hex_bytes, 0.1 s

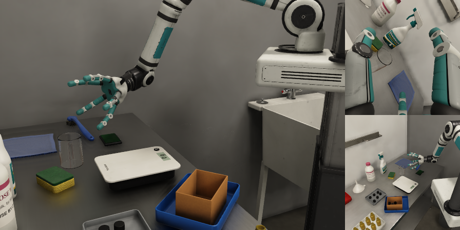R -272 282 1032, -64 21 -74, -76 0 66, 158, tips 0 -90 147, 86 -28 147, 53 72 147, -53 73 147, -86 -28 147. Camera 1364, 0 30 95, 100 0 0

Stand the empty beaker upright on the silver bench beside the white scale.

done
